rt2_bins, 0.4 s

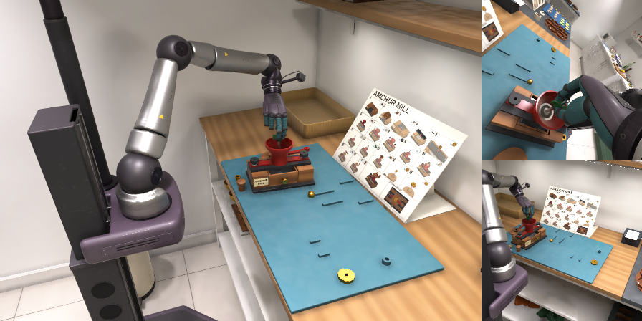R 519 161 189, -4 -8 -100, -20 -97 9, 9, tips 15 33 124, 24 56 125, 6 59 126, -10 43 56, -22 42 51. Base. Camera 113 -862 748, 22 83 -51, 96 -28 -5

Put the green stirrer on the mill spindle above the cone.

0 128 128 106 128 128 128 255 128 124 129 129 130 129 128 130 129 128 128 128 128 128 128 128 128 128
